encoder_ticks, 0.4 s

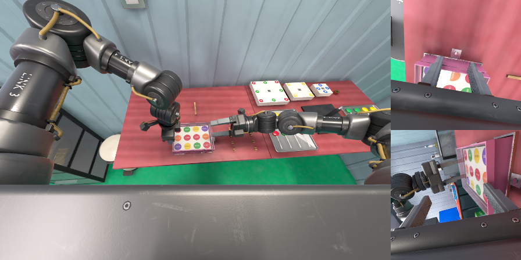R joints 65 52 -104 115 -3 24 -41, 404 -82 110, -5 98 -20, 7 -19 -98, 100. L joints 99 8 -116 123 -71 -6 116, 395 113 61, 5 9 -99, 100 6 6, 48. Torso joints 717. Base. Head 0 60. Camera 117 0 596, 50 0 -86, 0 -100 0
2786,2641,868,3355,2017,2317,1587,100,3174,2139,728,3449,1246,1977,3368,48,717,0,0,2048,2047,2727

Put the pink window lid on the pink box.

2779,2624,873,3343,2025,2318,1593,100,3170,2151,728,3441,1254,1974,3348,48,717,0,0,2048,2047,2727
